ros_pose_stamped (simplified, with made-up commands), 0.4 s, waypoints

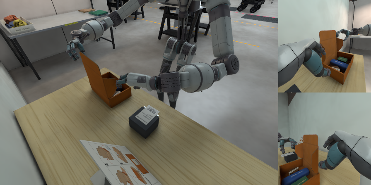R 782 -189 219, 9 80 -60, 72 36 59, 66, tips 21 15 153, 30 101 154, 6 102 155. L 695 202 173, -1 -65 -76, -75 51 -43, 66, tips 21 -15 153, 30 -101 154, 6 -101 155. Base. Camera 1031 682 643, -48 -56 -67, -75 66 -2
right_pose: {position: {x: 0.7821, y: -0.1886, z: 0.2194}, orientation: {x: -0.370, y: -0.813, z: -0.428, w: 0.140}}
right_gripper: {position: 0.0661}
right_thumb: {thumb_x: 0.0211, thumb_y: 0.0149, thumb_z: 0.1531}
right_index: {index_x: 0.0301, index_y: 0.1011, index_z: 0.1543}
right_middle: {middle_x: 0.0060, middle_y: 0.1018, middle_z: 0.1546}
left_pose: {position: {x: 0.6952, y: 0.2020, z: 0.1733}, orientation: {x: 0.384, y: -0.855, z: 0.316, w: 0.148}}
left_gripper: {position: 0.0660}
left_thumb: {thumb_x: 0.0215, thumb_y: -0.0148, thumb_z: 0.1531}
left_index: {index_x: 0.0301, index_y: -0.1011, index_z: 0.1544}
left_middle: {middle_x: 0.0057, middle_y: -0.1013, middle_z: 0.1545}
base: {forward: 0.0000, left: 0.0000, turn_left: 0.000}

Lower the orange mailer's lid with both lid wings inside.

right_pose: {position: {x: 0.7814, y: -0.1889, z: 0.2192}, orientation: {x: -0.370, y: -0.812, z: -0.429, w: 0.138}}
right_gripper: {position: 0.0664}
right_thumb: {thumb_x: 0.0213, thumb_y: 0.0147, thumb_z: 0.1531}
right_index: {index_x: 0.0300, index_y: 0.1012, index_z: 0.1543}
right_middle: {middle_x: 0.0061, middle_y: 0.1019, middle_z: 0.1539}
left_pose: {position: {x: 0.7732, y: 0.1966, z: 0.2174}, orientation: {x: 0.381, y: -0.809, z: 0.429, w: 0.127}}
left_gripper: {position: 0.0664}
left_thumb: {thumb_x: 0.0216, thumb_y: -0.0145, thumb_z: 0.1531}
left_index: {index_x: 0.0301, index_y: -0.1013, index_z: 0.1544}
base: {forward: -0.0001, left: 0.0000, turn_left: 0.000}
